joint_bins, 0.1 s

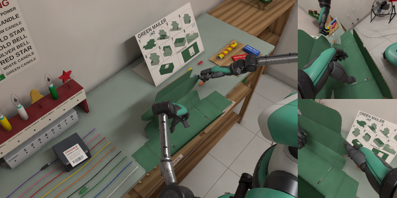R joints 58 109 -65 125 86 -23 37, 450 -365 126, 16 36 -92, 98 -13 12, 0, tips 65 96 80, 23 80 105, 4 84 111, -13 78 106, -31 69 91. L joints 73 9 -60 78 83 -80 -43, 483 -107 103, 0 1 -100, 19 98 1, 76, tips 15 -1 125, 21 -92 126, 4 -92 125, -12 -93 122, -28 -94 108. Torso joints 221. Base. Camera 221 587 1142, 33 -55 -76, -86 -51 0

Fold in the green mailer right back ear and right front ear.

128 128 128 128 129 128 127 0 128 128 128 128 128 128 128 128 128 128 128 128 128 128 128 125 128 121 124 128 136 123 201 128 128 128 128 128 128 128 128 128 128 128 128 128 128 128 128 128 128 128
